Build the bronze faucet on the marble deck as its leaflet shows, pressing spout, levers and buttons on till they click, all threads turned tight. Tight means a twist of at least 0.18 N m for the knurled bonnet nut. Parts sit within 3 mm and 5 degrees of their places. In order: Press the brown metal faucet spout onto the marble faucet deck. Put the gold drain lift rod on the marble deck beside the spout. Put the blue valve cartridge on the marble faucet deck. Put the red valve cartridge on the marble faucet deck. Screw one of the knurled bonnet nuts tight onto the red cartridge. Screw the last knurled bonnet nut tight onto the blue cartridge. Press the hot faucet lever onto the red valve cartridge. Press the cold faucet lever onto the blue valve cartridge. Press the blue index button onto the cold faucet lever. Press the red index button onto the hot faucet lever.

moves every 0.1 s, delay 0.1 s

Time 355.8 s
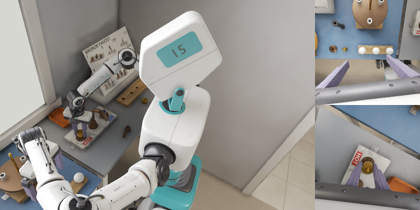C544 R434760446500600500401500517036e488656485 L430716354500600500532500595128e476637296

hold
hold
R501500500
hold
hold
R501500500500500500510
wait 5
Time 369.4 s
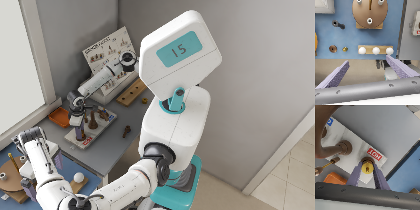C544 R434760446500600500479500402036e489663490 L430716354500600500532500595128e476637296

R502500500500553499500
R502500500500552499500
R502500500500550499500e499490493
R502500500500548500500
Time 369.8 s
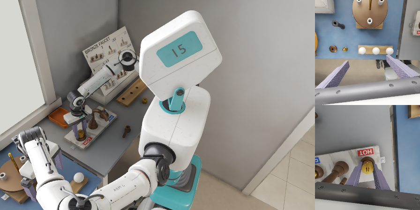C544 R434760446500600499416499445036e488660488 L430716354500600500532500595128e476637296

R501500500501547499500
R501500500500545499500
R500500501500543500500
R501500501500532500500
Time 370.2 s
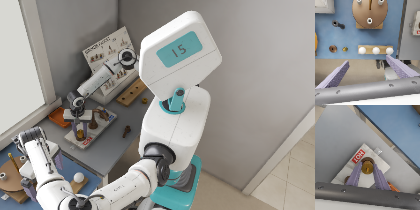C544 R434760446500600500400500500037e488658486 L430716354500600500532500595128e476637296

R501500499500515500500
hold
hold
R500500498500501500522
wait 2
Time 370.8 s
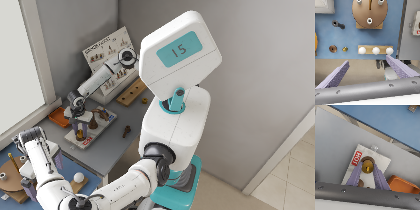C544 R434760447500600501402500520036e488656485 L430716354500600500532500595128e476637296

hold
hold
hold
R500499500
R500492500
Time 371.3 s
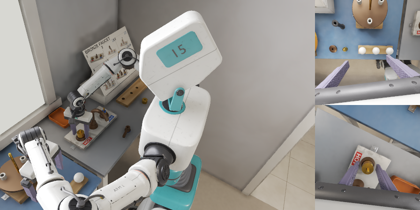C544 R434760446500600500402500521058e488656485 L430716354500600500532500595128e476637296

R500482500
R500471501
R501461501500499499500
R504450504500495499500
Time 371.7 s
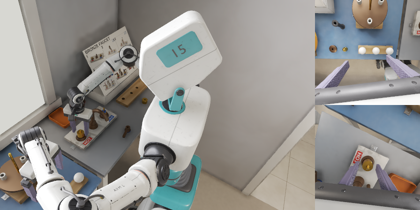C544 R435753447499600500402499521058e489652486 L430716354500600500532500595128e476637296

R508442508500491500500
R515441514499483500500
R522446522500475499500
R530458531500465499500
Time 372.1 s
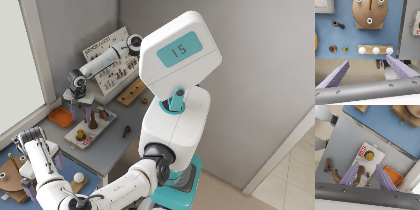C544 R439726451499600500400499501058e500636496 L430716354500600500532500595128e476637296

R536470537500458499500
R539484540500454499500
R541496541500453499500
R541505541500453499500
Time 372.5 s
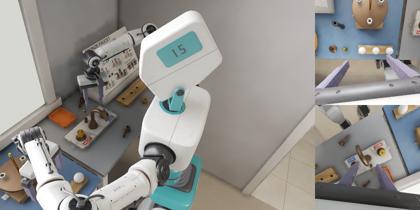C544 R452715465499600500414499449058e512634510 L430716354500600500532500595128e476637296

R541511541501452499500e542516537
R541517541501452499500e543519533
R541520541500453499500e545524530
R541523541500453499500e548526526
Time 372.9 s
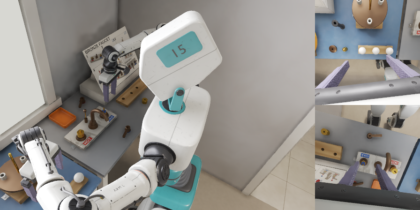C544 R470719484499600500469500405058e530641528 L430716354500600500532500595128e476637296

R540526541500453499500
R540528540501453499500
R540530540501453500500
R540532540500453500500
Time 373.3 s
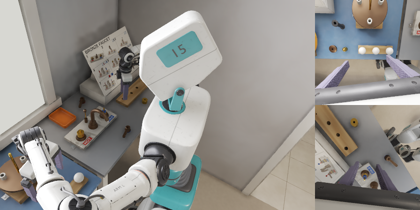C544 R487730502500600500538500408058e553654538 L430716354500600500532500595128e476637296

R539533539500453499500
R539534539501454499500
R538535538501456500500
R535534535501459500500
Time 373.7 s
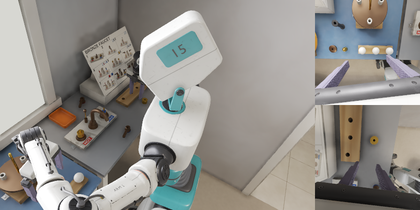C544 R506746521500600499592500462058e582672537 L430716354500600500532500595128e476637296

R530530531501464499500
R521521522501474499500
R513513513501484500500
R506506506501493500500
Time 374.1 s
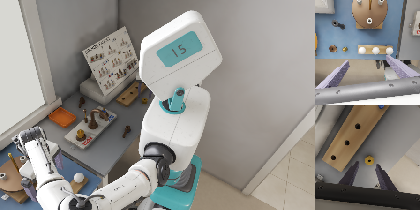C544 R517758533500600500600500507058e592676534 L430716354500600500532500595128e476637296

R502502502
hold
R499500500500500500500
hold
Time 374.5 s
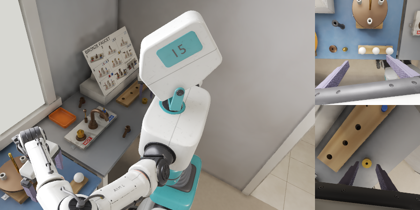C544 R518759534500600500599500511058e592676534 L430716354500600500532500595128e476637296

R500501500
R500505500
R499510500
R498517500
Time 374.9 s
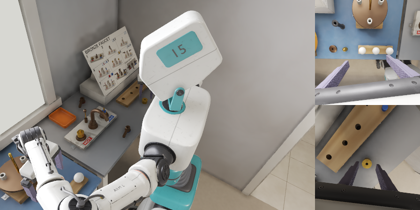C544 R518760534500600500599500511058e592676534 L430716354500600500532500595128e476637296

R499522500
R500519500
R500513500
R500507500
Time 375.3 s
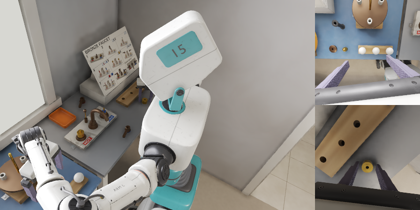C544 R518768534500600500599500511058e588675535 L430716354500600500532500595128e476637296

hold
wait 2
R500500500500500500460
R500500500500500500460
R500500500500500500460
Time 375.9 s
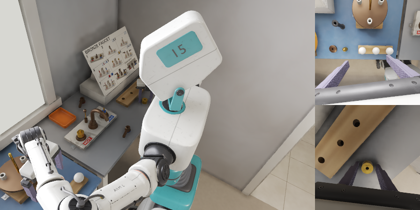C544 R518770534500600500599500511058e588675535 L430716354500600500532500595128e476637296

hold
R500500500500500500460
R500500500500500500490
R499496500500499500490
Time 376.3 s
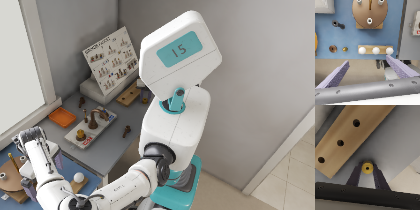C544 R518770534500600500599500511036e588675535 L430716354500600500532500595128e476637296

R498490499500499500490
R492484494500494500500
R481479487500486500500
R469477479500477499500
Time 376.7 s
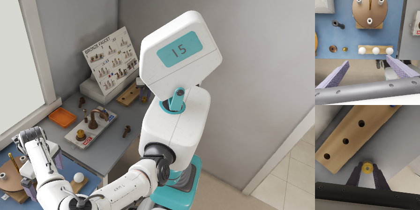C544 R514763531500600500598500522035e586674536 L430716354500600500532500595128e476637296

R459476472500470499500
R454477467500466500500
R453479466499464500500
R452482466499464500500
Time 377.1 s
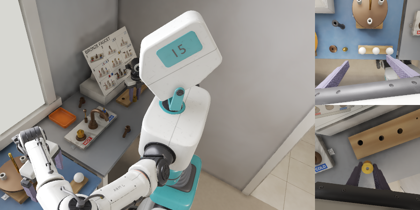C544 R495753518501600500575499566035e564667540 L430716354500600500532500595128e476637296

R451483466499464501500
R451484465499463501500
R450486465500463501500
R452489467500465501500
